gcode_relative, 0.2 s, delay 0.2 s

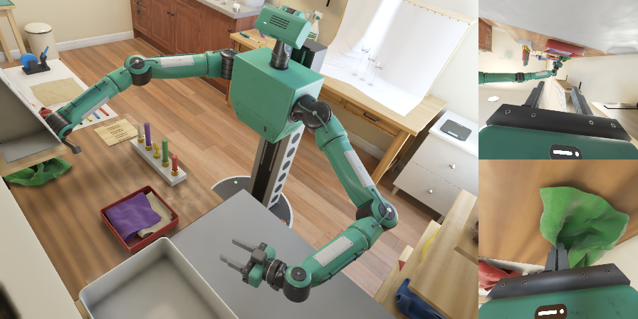R 859 -437 826, 32 -34 -88, 73 69 0, 2. L 617 378 955, 24 -95 -21, 97 24 0, 55. Base. Camera 991 646 1727, -58 -46 -67, -71 69 14

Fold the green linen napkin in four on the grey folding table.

T1 G91 G1 X-17.0 Y6.9 Z23.5 A0.0 B0.0 C0.0 S0.4
